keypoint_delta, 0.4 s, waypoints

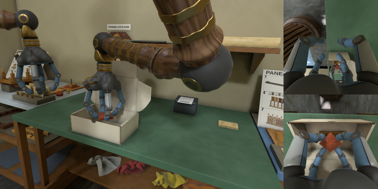R -142 282 680, 0 100 0, -38 0 92, 55, tips 0 -38 177, 37 0 177, 0 36 176, -37 -1 177. L -433 204 742, 13 99 -6, -37 10 92, 68, tips 0 44 179, 43 0 179, 0 -44 179, -43 0 178. Base. Camera 360, 1 27 96, 100 -4 0

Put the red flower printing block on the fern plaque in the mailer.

R501542502494501515505500488t500501499i494502498m500495499r506501498 L500500500502499496499500504i500500500m500500500r500500500 B500500500
